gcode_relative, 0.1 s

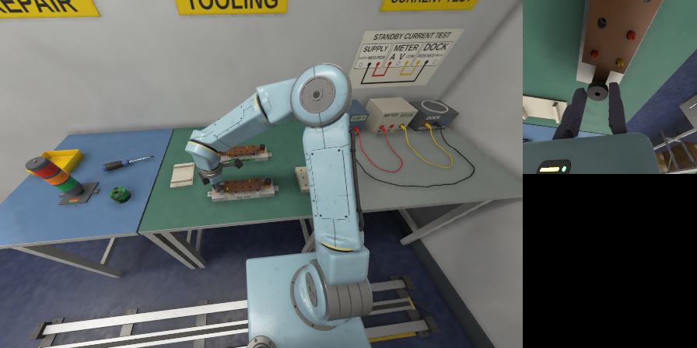R 404 301 65, 0 0 -100, -85 -52 0, 33. Base. Camera 17 177 585, 64 -6 -77, -10 -100 0

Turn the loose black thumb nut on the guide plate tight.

G91 G1 X2.5 Y-2.0 Z0.1 A0.0 B0.0 C11.0 S32.8
